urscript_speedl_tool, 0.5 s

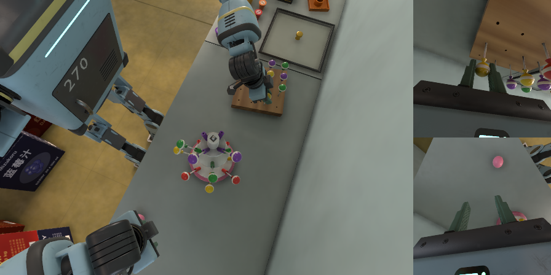R -155 601 -58, -1 100 0, -55 0 83, 50. L 219 718 394, 55 83 -4, 7 0 100, 25. Base. Camera 1609, -1 95 32, 100 1 0

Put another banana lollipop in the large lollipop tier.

speedl(in_tool([0.000, 0.000, 0.000, 0.00, 0.00, 0.00]), a=5) # right
rq_move(138) # right
speedl(in_tool([-0.034, -0.089, -0.091, 0.20, 0.24, 0.17]), a=5) # left
rq_move(208) # left
set_base([0.000, 0.000, 0.000])
